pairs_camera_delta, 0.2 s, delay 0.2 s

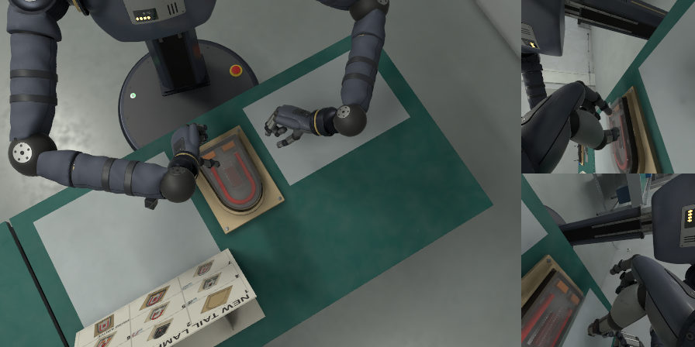R -134 -67 1329, 49 -6 87, -51 -83 23, 64, tips 15 -7 124, 14 100 125, 7 43 74, -10 40 65, -22 39 59. L 36 -89 1384, -49 56 67, 70 71 -8, 12, tips 15 -28 125, 15 -67 126, 7 -43 74, -10 -40 66, -22 -39 59. Base. Camera 1426, 0 -26 -97

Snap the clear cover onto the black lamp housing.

R: position x=-11 y=-6 z=+12 rotation rx=+0.5 ry=-0.2 rz=-0.1 grip=+1 thumb thumb_x=+0 thumb_y=+0 thumb_z=+0 index index_x=+0 index_y=+0 index_z=+0 middle middle_x=+0 middle_y=+0 middle_z=+0 ring ring_x=+0 ring_y=+0 ring_z=+0 little little_x=+0 little_y=+0 little_z=+0 | L: position x=+1 y=+0 z=+1 grip=-1 thumb thumb_x=+0 thumb_y=+0 thumb_z=+0 index index_x=-1 index_y=+0 index_z=+0 middle middle_x=+0 middle_y=+0 middle_z=+0 ring ring_x=+0 ring_y=+0 ring_z=+0 little little_x=+0 little_y=+0 little_z=+0 | base forward=+0 left=+0 turn_left=+0.0
